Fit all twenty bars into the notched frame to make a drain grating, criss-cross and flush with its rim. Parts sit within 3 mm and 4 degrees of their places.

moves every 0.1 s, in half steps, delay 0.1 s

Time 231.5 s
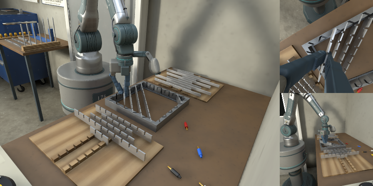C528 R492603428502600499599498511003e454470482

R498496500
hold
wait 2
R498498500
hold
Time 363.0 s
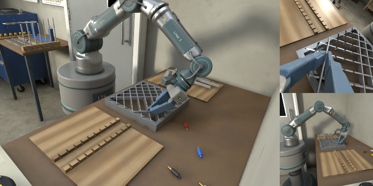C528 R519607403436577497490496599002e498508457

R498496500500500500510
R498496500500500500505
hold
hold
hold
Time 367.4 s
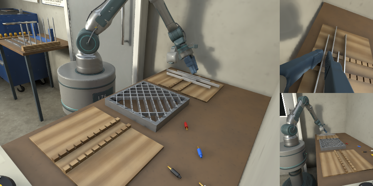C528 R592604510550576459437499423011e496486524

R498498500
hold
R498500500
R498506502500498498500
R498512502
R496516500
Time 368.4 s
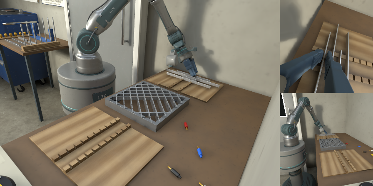C528 R593609511551576459437500422011e499488525

R500504502
R500500502
hold
hold
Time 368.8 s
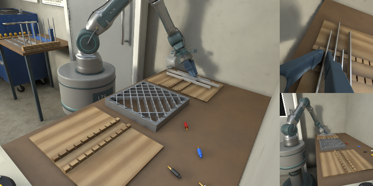C528 R593611511550576459437500422011e500489525

hold
R496496500500500500489
hold
hold
hold
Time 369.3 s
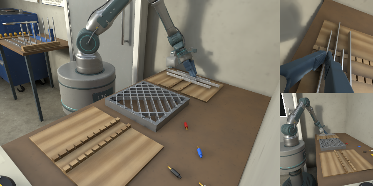C528 R593611511550576459437500422003e500489525

R498486498
R498468498
R493454493500504500500
R484452482500512500500
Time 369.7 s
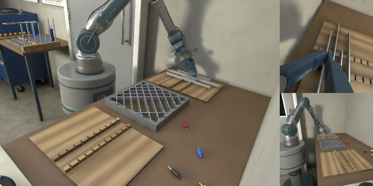C528 R593608511550576459437500422003e498488525

R471458459500526500500
R454466435500540500500
R444474420498550500500
R439480415498554500500
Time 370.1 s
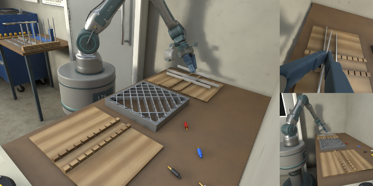C528 R586599501540576449421500438003e493483521

R437484415498556502500
R435486413498556502500
R435488415498556500500
R435490415498556500500
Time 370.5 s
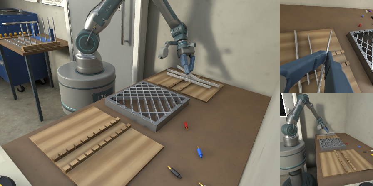C528 R574597485519576438405499469003e493483517

R435492415500556502500
R435492415500556502500
R438492417498556500500
R436494421498554500500
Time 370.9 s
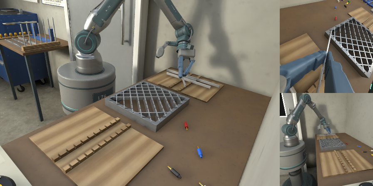C528 R561596467492577436401498510003e494484510

R436496421498554502500
R436498421500554502500
R438498421500554500500
R438500421500554500500
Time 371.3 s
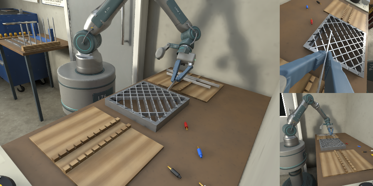C528 R547595450466576445413497549003e497486499

R438500423500554502500
R441502425500554502500
R441504425498554500500
R439506425498554500500
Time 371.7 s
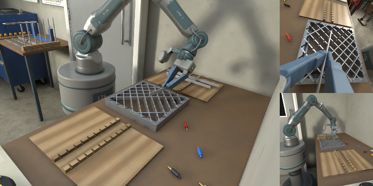C528 R535596433447577464440496580003e498491485

R441510425500552500500
R443516426502550500500
R452522439500542502500
R467526460498530502500
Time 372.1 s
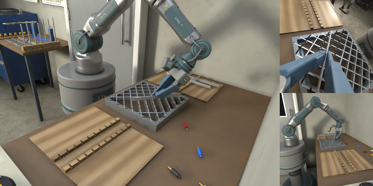C528 R522599417437577488476496597003e497497469

R481522480498516500500
hold
R496500500
hold
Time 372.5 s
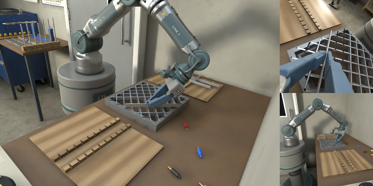C528 R518604411435576497491496599003e497502462

hold
hold
R500498502
R500498504
hold
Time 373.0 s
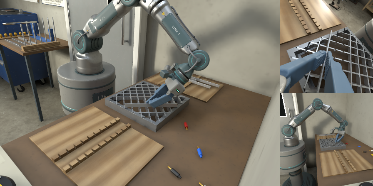C528 R518604411435576497491496599003e497502462

hold
hold
R500498500502500498500
R500498502501500494500
R500500502501500494500
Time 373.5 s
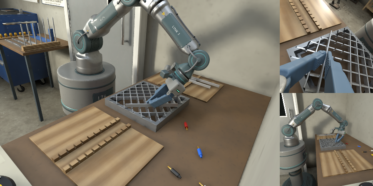C528 R518604411437577498490495599003e496502462

R500502502
R500504500
R500504500
R496504500
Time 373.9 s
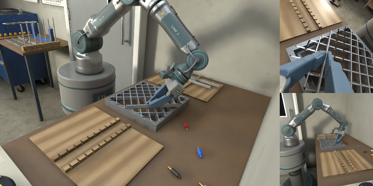C528 R518605411438578498490495599003e496502462

R494502501
R494500501
R496500500498500504500
R498504500
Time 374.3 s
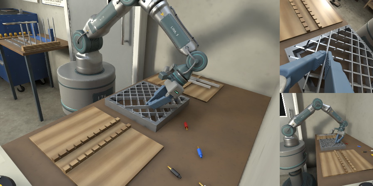C528 R518606411437578498491495599003e497502462

R500506500500498504500
R498504500500500502500
hold
hold
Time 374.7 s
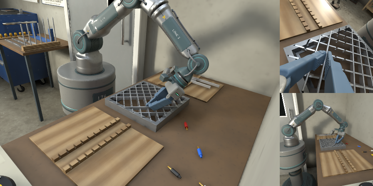C528 R518607411435576498490495599003e498504461

hold
hold
R498498500500500500510
R498498500500500500505
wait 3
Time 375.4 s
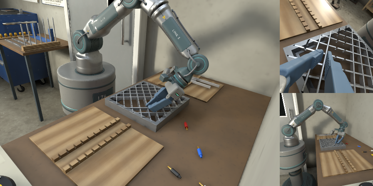C528 R518607411435576498490495599011e498504461

hold
R498494502
R498488504
R499474506
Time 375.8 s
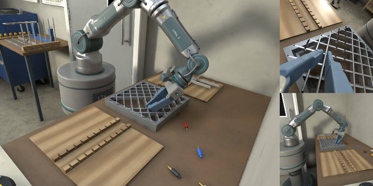C528 R518607411435576498490495599011e498504461

R503460510500494500500
R517456526500480500500
R532458549500464500500
R544462565498452500500
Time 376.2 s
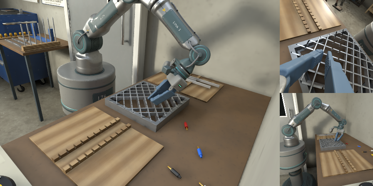C528 R520600415436576491481495598011e497500465

R551468572498446500500
R555474574500444500500
R555476574500444498500
R555478574500444498500
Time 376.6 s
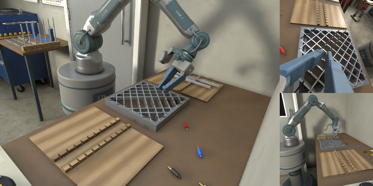C528 R532593431445576466443496582011e497491482

R556480576500444500500
R556484576502444500500
R556484576502444498500
R556484576500444498500
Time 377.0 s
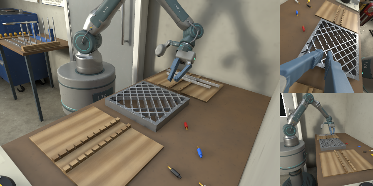C528 R545590447464576446414496551011e494485497

R557486576500444498500
R558488578502444498500
R558488578502444498500
R558490580502444498500
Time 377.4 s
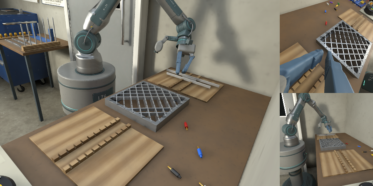C528 R558587464490576436401497512011e490480507

R558490580500444498500
R556492580500444498500
R556494582502444498500
R556496582502444500500
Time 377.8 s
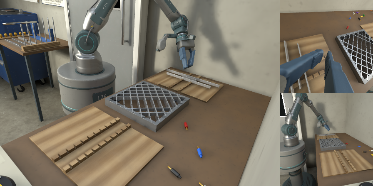C528 R572586483521576439406498465011e485478516

R556498582502442500500
R556504582502444498500
R552510576502448498500
R537520560502460498500
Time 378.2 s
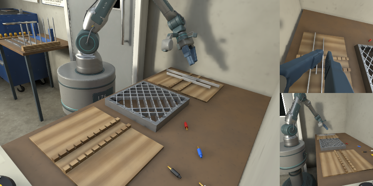C528 R585587501544576452428498431011e484477519

R523524538504474498500
R510516517502488500500
hold
hold
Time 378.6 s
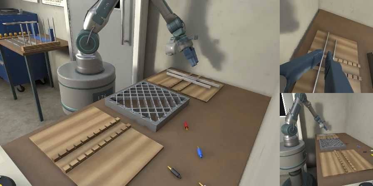C528 R588591506550576458437499422011e486479520

hold
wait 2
R496496497
hold
hold
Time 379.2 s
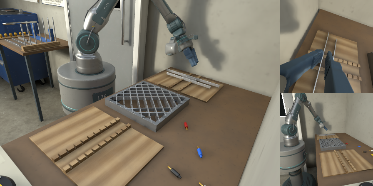C528 R588591505550576459437499423011e486479520

R498498500
hold
R498500500
R496516500
R496534500
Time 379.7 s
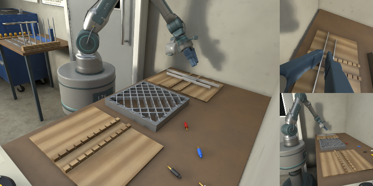C528 R588591505550576459437499423011e486479520

R498544500
R498544500502498498500
R496544500
R496540500
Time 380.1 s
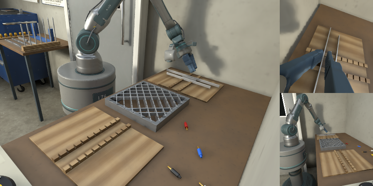C528 R588601505550576459437500422011e491482521

R498532500
R498522500
R496516500
R496514500
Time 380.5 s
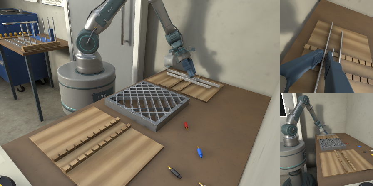C528 R588608505550576459437500422011e496485522

R500510502
R500506504
R500502504
hold
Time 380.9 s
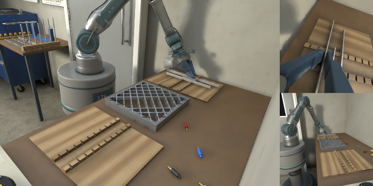C528 R589611506550576459437500422011e498487522

hold
hold
R496496498500500500489
hold
hold
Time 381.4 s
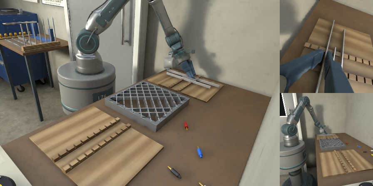C528 R589611506550576459437500422003e498487522

hold
R498486500
R498468500
R493454495500504498500
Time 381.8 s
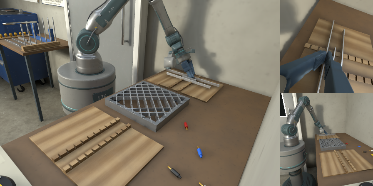C528 R589609506550576459437500422003e497487522

R484450484500514500500
R472456465498526500500
R455466447498540500500
R444474436498550500500
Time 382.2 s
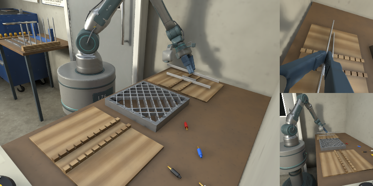C528 R584600501544576453427500432003e492483521

R439480433498554502500
R439484431500554502500
R439486431500554500500
R439486431498556500500
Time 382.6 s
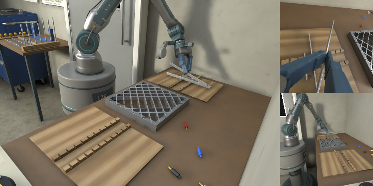C528 R572597487522577440406499465003e490481518

R438488433498556500500
R438492433498556502500
R438492435498554502500
R440494435500554500500
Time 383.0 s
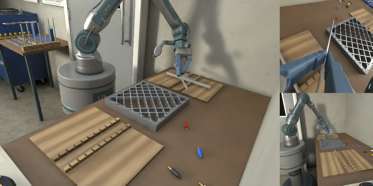C528 R559596472495576436400498505003e492482513

R440494437500554500500
R438496437500554502500
R438496437498554502500
R440498437498554500500
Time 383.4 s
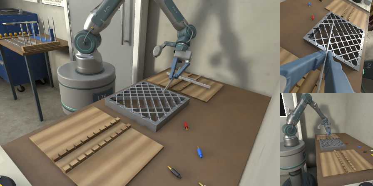C528 R546595459470577444410497544003e494484505

R440498439500554500500
R440500441500554502500
R440502441500554502500
R442504440500554500500
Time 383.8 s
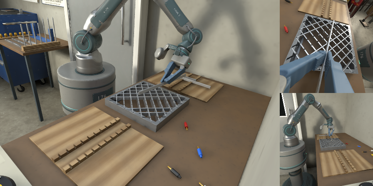C528 R534596446449576461436496577003e496486494

R443506442500554500500
R443510442500552500500
R445514444500550500500
R454520453500542500500
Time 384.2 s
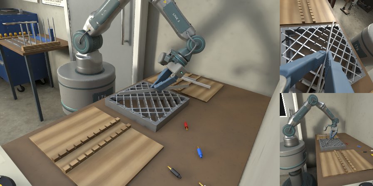C528 R522598433437577485471496596003e496491480

R468526468500528500500
R482522484498516500500
R491510495
R498500500
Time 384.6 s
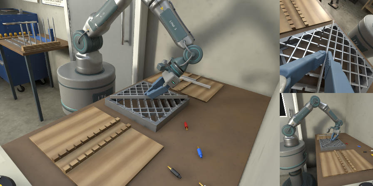C528 R516603427435576497491496599003e495495470

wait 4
R498498502
hold
hold
hold
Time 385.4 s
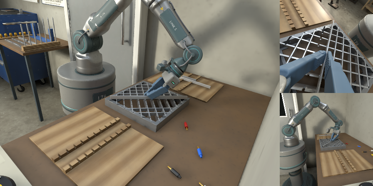C528 R516604427436576497490496599003e496495470

R500498502502500500500
R502498502502500496500
R502500502502500496500
R500502502
R498506502
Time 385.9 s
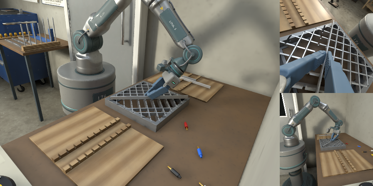C528 R517604427437578497490495599003e495495470

R498504500
R496502500
R494502501
R494502501
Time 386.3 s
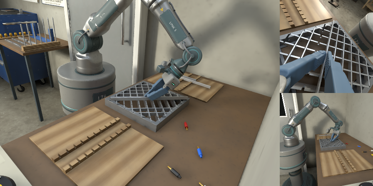C528 R517605427437578498490495599003e496496470

R496502500500500502500
R498502500
R500504500500500502500
R500504500
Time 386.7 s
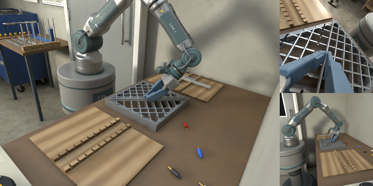C528 R516607428436577498490495599003e496497470

hold
hold
hold
R500498500498500500510
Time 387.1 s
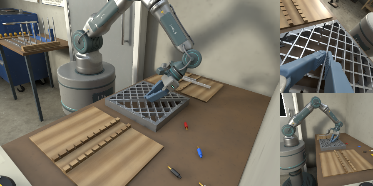C528 R516607427436577498490494599003e497497469

R500498500498500500505
hold
hold
hold
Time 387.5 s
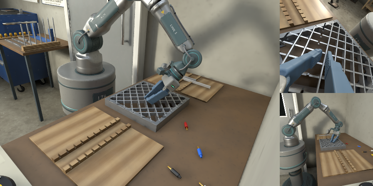C528 R516607427436577497490495599011e497497469

hold
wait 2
R497494504502500500500
R497488506
R499474506
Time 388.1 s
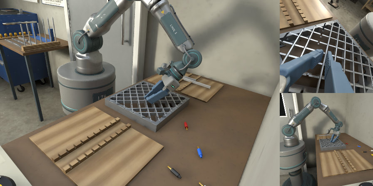C528 R516607428436577498490495599011e497497469

R503462508500494500500
R517460520500480500500
R531466537500466500500
R542472549500454500500
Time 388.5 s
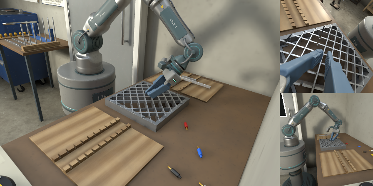C528 R518601430436577494484494598011e495493473

R549478553500446500500
R553484556498442500500
R553488556498444498500
R553490556500444498500
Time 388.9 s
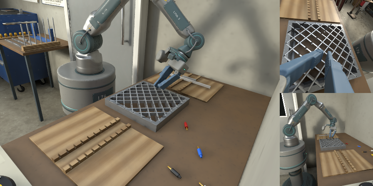C528 R528596441443576470448495585011e496488487

R553492556500444500500
R553494558500444500500
R553496558500444498500
R553496558500444498500
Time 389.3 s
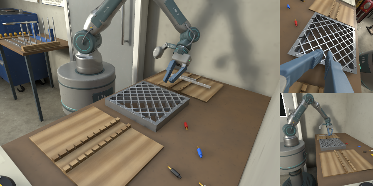C528 R542595455464576446415496552011e494484502

R556496560502444498500
R556498560502444498500
R556500560500444498500
R556502562500444498500
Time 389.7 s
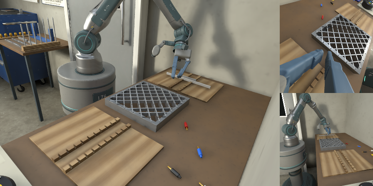C528 R553595466486576437402496517011e492482509

R556502564502444498500
R556502564502444498500
R554504564502442498500
R556506564502442498500
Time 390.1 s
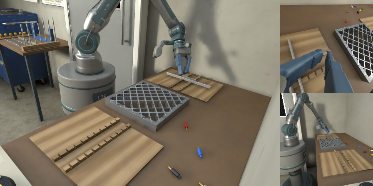C528 R567596481517576437405497470011e489480516

R554510564502444498500
R554514564502446498500
R550520560502448498500
R536526546502460498500
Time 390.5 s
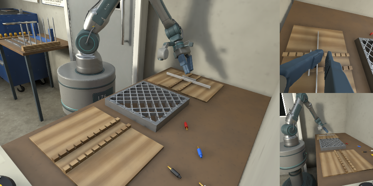C528 R578599493539576448422498438011e489480518

R522530530502474500500
R510520515502486500500
hold
hold
